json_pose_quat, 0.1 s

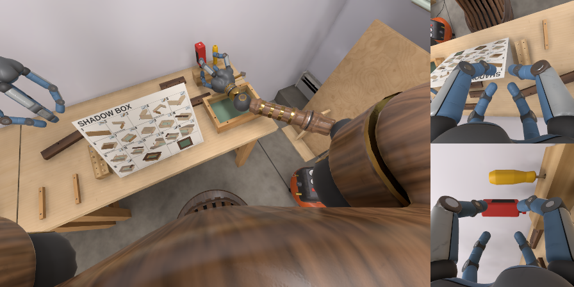R 787 -171 166, 95 30 1, -21 68 -70, 86, tips 0 -52 178, 53 0 179, 0 53 179, -52 0 179. L 503 400 333, -26 -23 -94, -66 75 0, 40, tips 0 30 179, 30 0 179, 0 -30 179, -30 0 179. Base. Camera 94 -15 746, 41 -11 -91, -26 -97 0
{"right": {"position": [0.787, -0.171, 0.166], "rotation": [0.689, -0.365, 0.603, -0.167], "gripper": 0.086, "thumb": [0.000, -0.052, 0.178], "index": [0.053, 0.000, 0.179], "middle": [0.000, 0.053, 0.179], "ring": [-0.052, 0.000, 0.179]}, "left": {"position": [0.503, 0.400, 0.333], "rotation": [0.166, 0.348, -0.921, 0.061], "gripper": 0.040, "thumb": [0.000, 0.030, 0.179], "index": [0.030, 0.000, 0.179], "middle": [0.000, -0.030, 0.179], "ring": [-0.030, 0.000, 0.179]}, "base": [0.000, 0.000, 0.000]}

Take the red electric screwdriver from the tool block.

{"right": {"position": [0.796, -0.168, 0.167], "ring": [-0.053, 0.000, 0.179]}}
